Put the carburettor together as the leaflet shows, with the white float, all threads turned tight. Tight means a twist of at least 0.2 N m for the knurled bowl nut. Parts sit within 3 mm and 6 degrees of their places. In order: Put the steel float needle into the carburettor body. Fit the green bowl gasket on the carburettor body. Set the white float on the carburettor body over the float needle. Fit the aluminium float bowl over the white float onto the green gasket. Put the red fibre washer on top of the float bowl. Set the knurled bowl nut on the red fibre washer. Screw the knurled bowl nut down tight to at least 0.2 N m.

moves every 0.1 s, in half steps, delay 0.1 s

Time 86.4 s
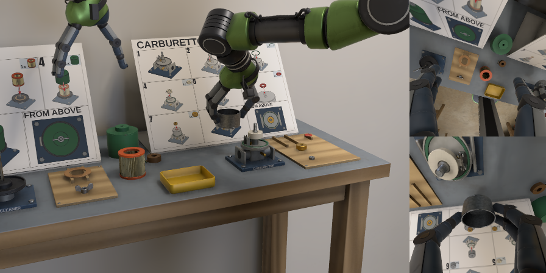C518 R515581546481591538407496464051t500466645i512534647m488534647e582515476 L439549524498600503583500556126t500575645i512426647m488426647e483494446

R480428503484500558500
R473428490477502570500
R471432467470506580500
R471438450461508586500
R477450436453514586500
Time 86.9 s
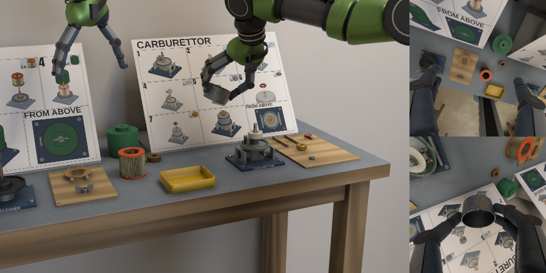C518 R509567544444579525418451470051t500465645i512534647m488534647e593520474 L439549524498600503583500556126t500575645i512426647m488426647e483494446

R485460433445518582500
R498472435436522574500
R509480441430524569500
R522488451426526564500
R533496462423528562500
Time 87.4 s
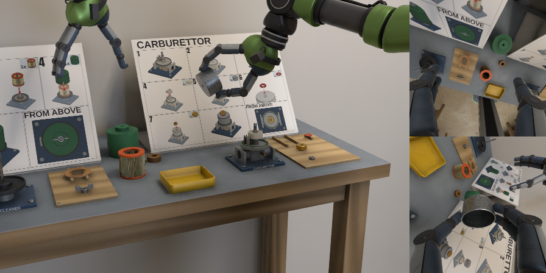C518 R506559531412546509455411510051t500465645i512534647m488534647e607524467 L439549524498600503583500556126t500575645i512426647m488426647e483494446

R547502474420530559500
R557506484422532557500
R567510491423534559500
R574514492427538560500
R581524485434546562500
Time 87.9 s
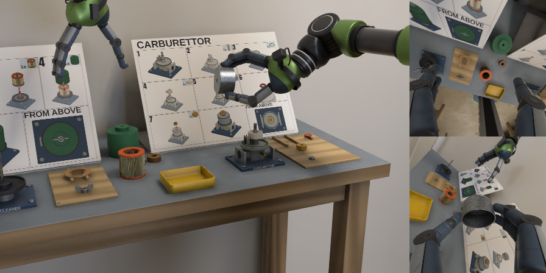C518 R516559527402513514499423564051t500465645i512534647m488534647e617526459 L439549524498600503583500556126t500575645i512426647m488426647e483494446

R584532474443556559500
R588544450449568548500
R593552429449576533500
R605560419448578515500
R617562422446576502500
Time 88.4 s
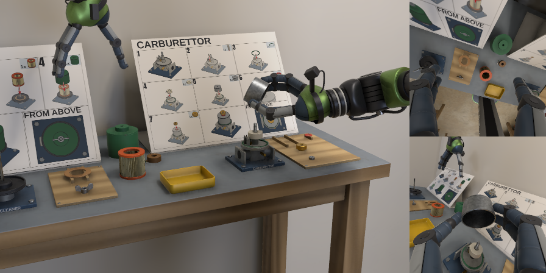C518 R533567520417494555553462576051t500465645i512534647m488534647e629525441 L439549524498600503583500556126t500575645i512426647m488426647e483494446

R631562442445572492500
R635562466444570491500
R630562504448566495500
R617564536452564500500
R596558563460556505500
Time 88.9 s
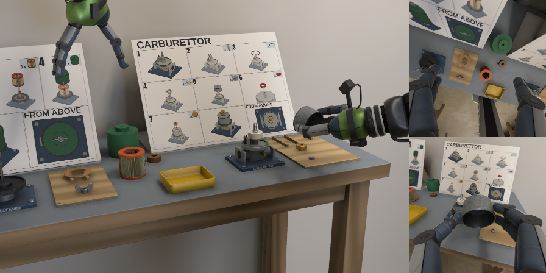C518 R560581513453525585584484551051t500466645i512534647m488534647e650516424 L439549524498600503583500556126t500575645i512426647m488426647e483494446

R574552573470548510500
R559542574480538511500
R549536570486530508500
R545530563489524508500
R539524554490520507500
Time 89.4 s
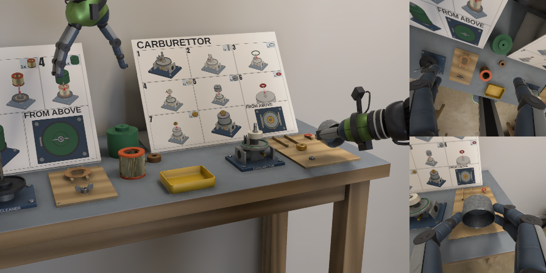C518 R575591528478540589597497525051t500466645i512534647m488534647e640518421 L439549524498600503583500556126t500575645i512426647m488426647e483494446

R528516537494514506500
hold
R506502506
hold
hold
R501514499503500500500
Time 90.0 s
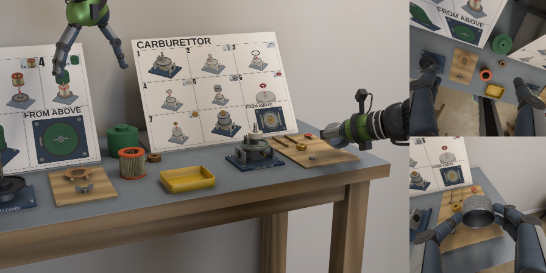C518 R579594534483542589598501518051t500465645i512534647m488534647e634520424 L439549524498600503583500556126t500575645i512426647m488426647e483494446

R500528497
R500532497
R500522497503498500500
R501512499
R501508499t500508499i500493499m500493499
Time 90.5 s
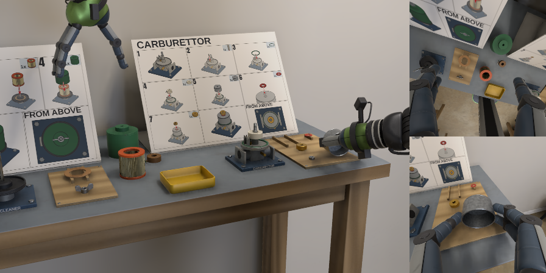C518 R579598534483541590598500519051t500465645i512534647m488534647e633521426 L439549524498600503583500556126t500575645i512426647m488426647e483494446

R501504499t500503500i500498500m500498500
Rt500499500i500501500m500501500
Rt500498500i500502500m500502500
Rt500497500i500503500m500503500
Rt500496500i500504500m500504500
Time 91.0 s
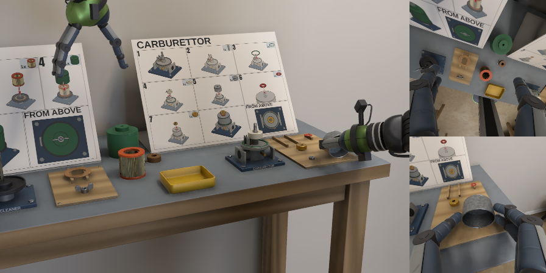C518 R579599534483540590598500519056t500463645i512536647m488536647e632521427 L439549524498600503583500556126t500575645i512426647m488426647e483494446

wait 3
Rt500499500
hold
hold
R500498500486500497500t500492500i500507500m500508500
R499496501473500496500
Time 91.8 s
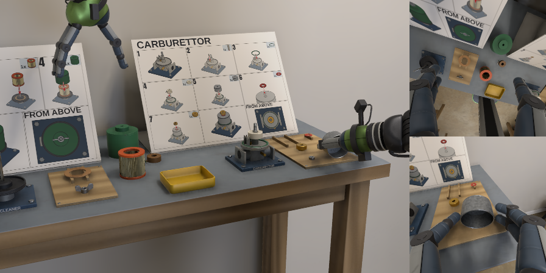C518 R579599534483540590598500519063t500459645i512540647m488539647e632521427 L439549524498600503583500556126t500575645i512426647m488426647e483494446

R499494504459500493500t500494500i500506500
R501494504453500492500
R503494506448500490500
R503494506442500490500
R503494509436500487500
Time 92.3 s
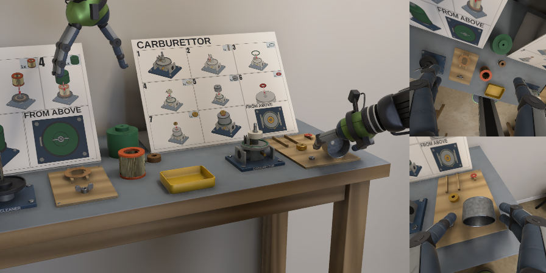C518 R578599534484562577598501520077t500452645i512546647m488547647e632521426 L439549524498600503583500556126t500575645i512426647m488426647e483494446

R504496510432500485500
R504496510427500482500
R504496510424500482500
R503494511422500484500
R503496511420500484500
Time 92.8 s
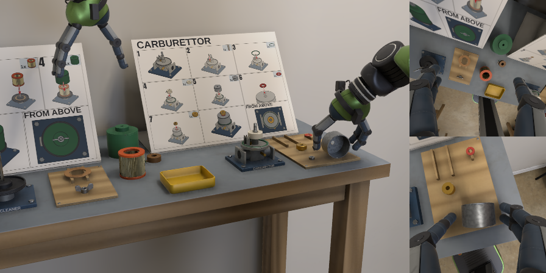C518 R578599536492592539598500521077t500452645i512547647m488547647e625525438 L439549524498600503583500556126t500575645i512426647m488426647e483494446

R500496511420500484500
R498496513421500485500
R498496513424498485500
R498498513428498487500
R498498510434498487500
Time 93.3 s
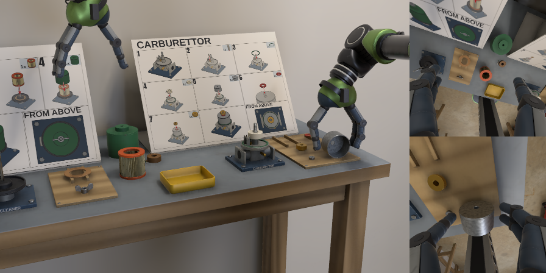C518 R578599537505598480598500521077t500452645i512547647m488547647e615524474 L439549524498600503583500556126t500575645i512426647m488426647e483494446

R500500508439500490500
R499500507446500491500
R500500506453500492500
R500498503469500494500
hold
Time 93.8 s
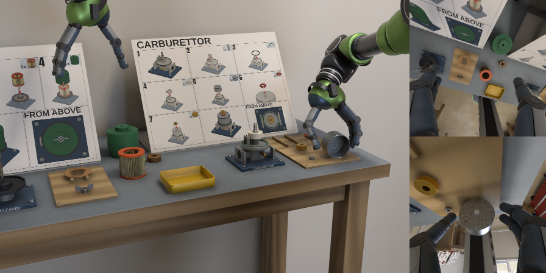C518 R578599539512583446598500522077t500452645i512547647m488547647e609515497 L439549524498600503583500556126t500575645i512426647m488426647e483494446

hold
hold
hold
hold
R500498497
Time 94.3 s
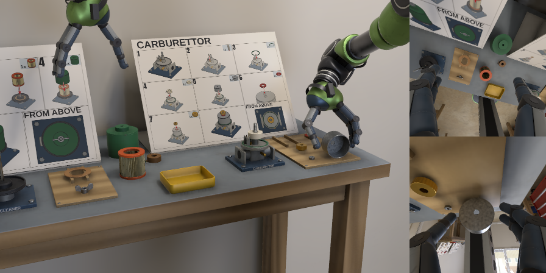C518 R578599539513579440598500521077t500452645i512547647m488547647e607511504 L439549524498600503583500556126t500575645i512426647m488426647e483494446

R500498497t500505500i500496500m500496500
Rt500512500i500488500m500488500
Rt500512500
Rt500512500i500488500m500488500
Rt500503500i500498500m500498500
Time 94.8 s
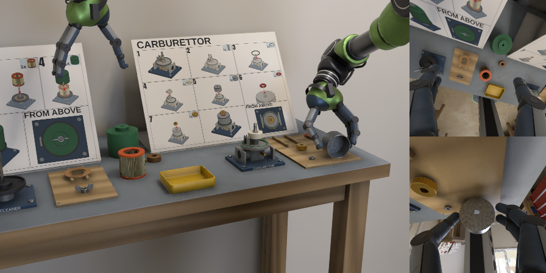C518 R577599539513579440598500521059t500461645i512538647m488538647e607511504 L439549524498600503583500556126t500575645i512426647m488426647e483494446

Rt500506499i500496499m500496499
Rt500510498i500493499m500493499
Rt500511498i500492499m500492499
Rt500512498i500490499m500491499
Ri500490498m500490498
hold
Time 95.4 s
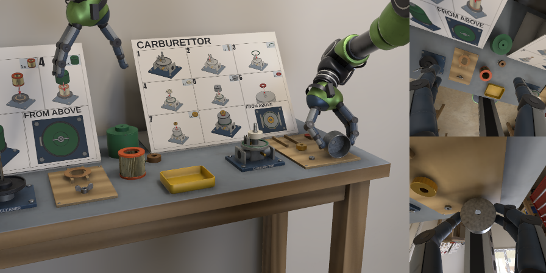C518 R577599539513579440598500521052t500466645i512535647m488535647e607511504 L439549524498600503583500556126t500575645i512426647m488426647e483494446

hold
hold
hold
R501496496
hold
hold
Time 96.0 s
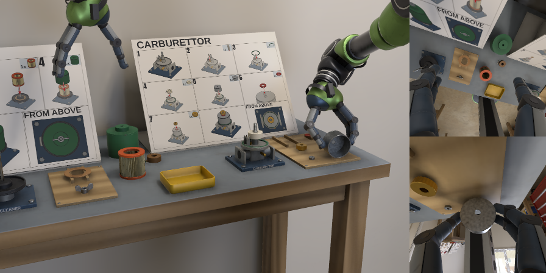C518 R578599539513579440598500521052t500465645i512535647m488535646e607512503 L439549524498600503583500556126t500575645i512426647m488426647e483494446

R500498497
hold
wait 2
R492466497504498501500
R482438496511496506500
R469418491525490514500
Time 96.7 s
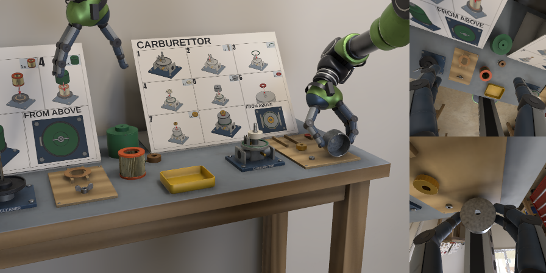C518 R577597539513580441598500522052t500465645i512535647m488535646e607512502 L439549524498600503583500556126t500575645i512426647m488426647e483494446

R458418485541486522500
R451428484552482527500
R446438483556480532500
R444448485558480533500
R444456485558480533500
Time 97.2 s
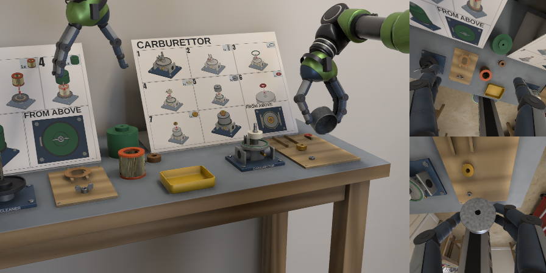C518 R567583537503595469594508534052t500465645i512535647m488535646e611522481 L439549524498600503583500556126t500575645i512426647m488426647e483494446

R442462487558480533500
R444468485558480533500
R442472484558482533500
R442476484559482532500
R441480485559482532500
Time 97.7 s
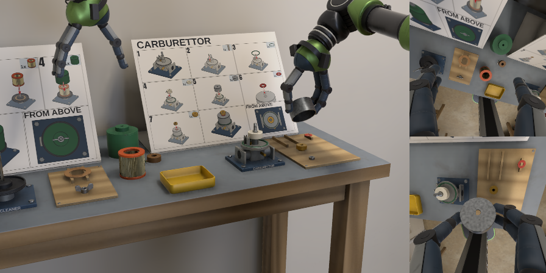C518 R555576535481598509585512551052t500465645i512535646m488535646e616526463 L439549524498600503583500556126t500575645i512426647m488426647e483494446

R441486485559480532500
R438492485558480533500
R438496485558480533500
R435502485558480533500
R435510482556482532500
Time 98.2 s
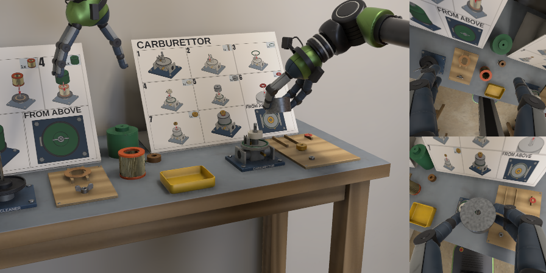C518 R540573533454577544574505567052t500465645i512535646m488535646e625526448 L439549524498600503583500556126t500575645i512426647m488426647e483494446

R441522482542486523500
R452526485525492514500
R469522491
hold
R494504497501500501500
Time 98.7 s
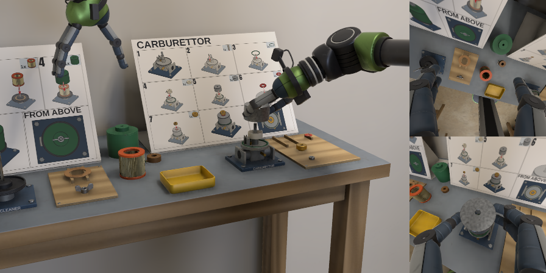C518 R530577531444562554569500572052t500465645i512535646m488535646e626526447 L439549524498600503583500556126t500575645i512426647m488426647e483494446

hold
hold
R503498497
R503508497
R501524499
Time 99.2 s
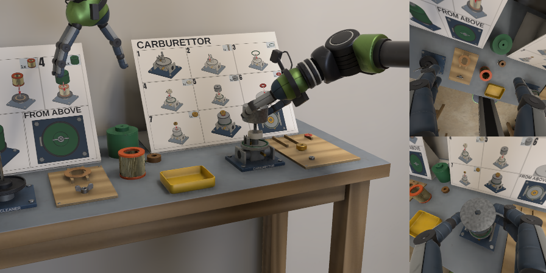C518 R530577531443562555569500572052t500465645i512535646m488535646e626526447 L439549524498600503583500556126t500575645i512426647m488426647e483494446

R501540499
R501546499
R501538499
hold
hold
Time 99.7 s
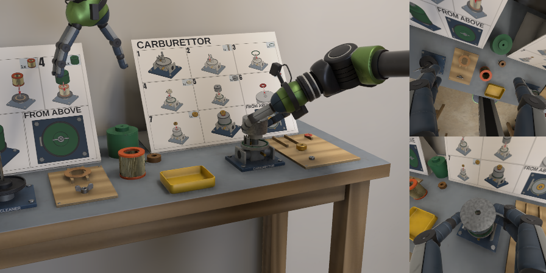C518 R530585531443562555569500572052t500465645i512535646m488535646e625526448 L439549524498600503583500556126t500575645i512426647m488426647e483494446

hold
R501500499
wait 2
R501502499
R501506499
R501510499
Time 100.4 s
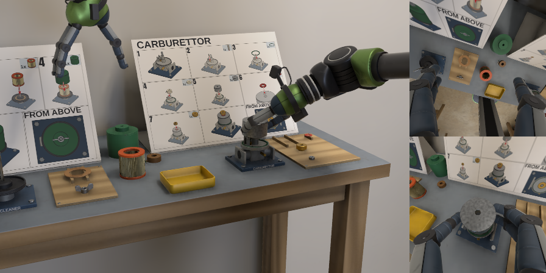C518 R530586531443562555569500572052t500465645i512535646m488535646e625526448 L439549524498600503583500556126t500575645i512426647m488426647e483494446

R503510500
R503510500
R503510500
R501512499
R501512499
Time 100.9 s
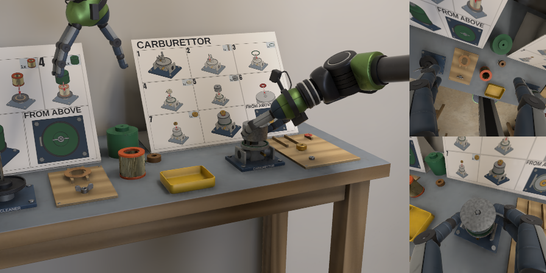C518 R530588531443562555569500572052t500465645i512535646m488535646e625526449 L439549524498600503583500556126t500575645i512426647m488426647e483494446

R501512499
R501510499
R501510499
R501510499
hold
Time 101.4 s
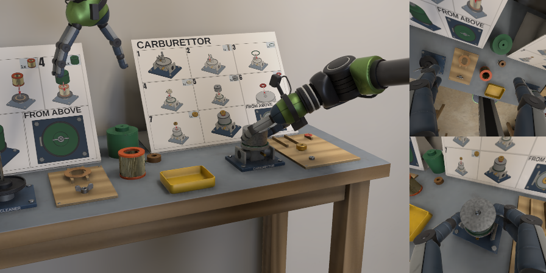C518 R530591531443562555569500572052t500465645i512535646m488535646e624526450 L439549524498600503583500556126t500575645i512426647m488426647e483494446

R503504497
hold
hold
R501498499
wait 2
R501500499
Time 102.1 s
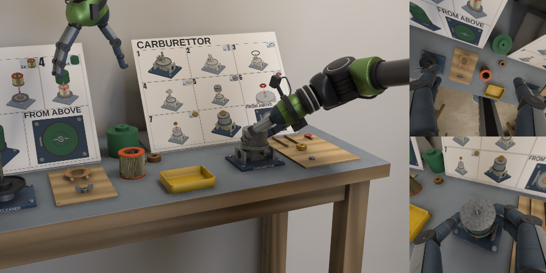C518 R530591531443562555569499572052t500465645i512535646m488535646e624526450 L439549524498600503583500556126t500575645i512426647m488426647e483494446

Rt500507499i500494500m500495500
Rt500501500i500499500m500499500
Rt500499500i500501500m500501500
Rt500498500i500502500m500502500
Rt500497500i500503500m500503500
Rt500496500i500504500m500504500
Ri500503500m500502500
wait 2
Rt500499500m500501500
hold
